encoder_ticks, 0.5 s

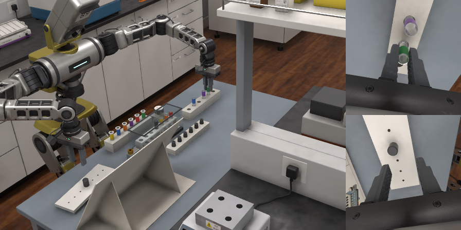R joints 119 68 -121 115 -82 83 -54, 386 -306 126, 0 0 -100, -99 -15 0, 40. L joints 103 75 -112 87 -86 81 -79, 427 469 77, 0 0 -100, -100 0 0, 15. Torso joints 413. Base. Camera 1506 -1112 1071, -55 66 -51, 79 60 -7
3401,2819,677,3361,1117,2988,1430,40,3219,2902,775,3041,1067,2968,1152,15,413,0,0,2048

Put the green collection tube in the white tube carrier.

3401,2819,677,3361,1117,2988,1430,40,3301,2900,822,3058,1082,3095,1175,10,413,0,0,2048
